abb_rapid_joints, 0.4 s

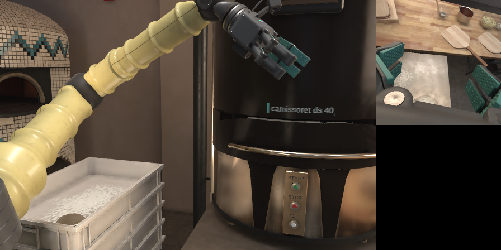R joints 107 -15 -122 112 -116 64 -7, 401 -708 582, -17 -76 -63, -98 21 0, 112. Torso joints 664. Camera -308 -710 588, 94 30 -17, 30 -95 0
MoveAbsJ [107.3,-15.0,-121.6,112.4,-116.0,63.7,-7.0], vmax, fine, tool0;
g_MoveTo 111.9;
Set_torso [663.9];

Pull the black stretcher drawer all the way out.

MoveAbsJ [116.2,-12.7,-107.6,109.7,-117.8,61.0,-2.6], vmax, fine, tool0;
g_MoveTo 112.0;
